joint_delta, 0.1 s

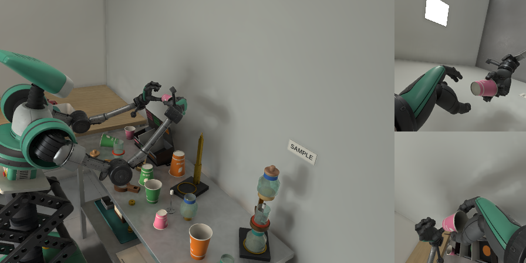R joints 66 15 0 85 68 -75 48, 662 -120 1135, 1 97 -23, 100 -1 0, 50, tips 15 14 124, 24 78 125, 6 79 125, -10 41 63, -21 40 56. L joints 67 2 -15 56 143 -66 -126, 664 -19 1139, 44 -87 21, 50 5 -87, 67, tips 15 -6 124, 24 -88 125, 6 -88 125, -10 -40 65, -22 -39 60. Torso joints 174. Base. Camera -206 -1459 1795, 55 70 -45, 81 -57 10

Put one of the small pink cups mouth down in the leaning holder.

R494485496506490517521497t500502500i500500500m500498500r500500500l500500500 L499501499502500501501499t500500500i500499500m500499500r500500500l500500500 B500500500
